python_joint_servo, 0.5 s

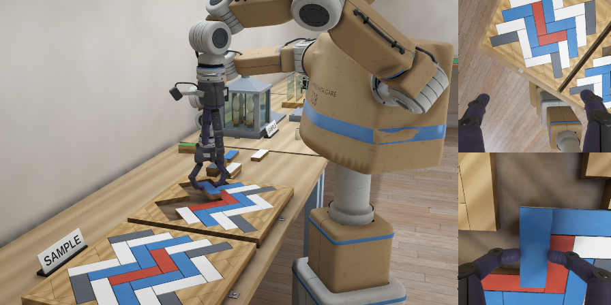R joints 84 43 -107 104 -70 -10 -40, 352 -297 51, 0 1 -100, -99 -17 -1, 32, tips 0 -25 131, 0 23 131. L joints 131 7 -124 77 -72 45 -115, 442 167 330, 0 0 -100, 0 -100 0, 126, tips 0 75 146, 0 -74 147. Torso joints 570. Base. Camera 665 1170 638, -24 -92 -30, -97 25 -1
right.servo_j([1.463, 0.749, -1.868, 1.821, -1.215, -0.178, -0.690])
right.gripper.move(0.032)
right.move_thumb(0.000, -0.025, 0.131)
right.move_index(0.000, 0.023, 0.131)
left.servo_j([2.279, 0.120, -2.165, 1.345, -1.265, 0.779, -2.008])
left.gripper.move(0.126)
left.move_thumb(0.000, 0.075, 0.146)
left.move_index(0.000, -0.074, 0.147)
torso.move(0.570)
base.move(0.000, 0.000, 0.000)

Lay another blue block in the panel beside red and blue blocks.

right.servo_j([1.437, 0.735, -1.876, 1.795, -1.198, -0.195, -0.703])
right.gripper.move(0.017)
right.move_thumb(0.000, -0.016, 0.126)
right.move_index(0.000, 0.008, 0.124)
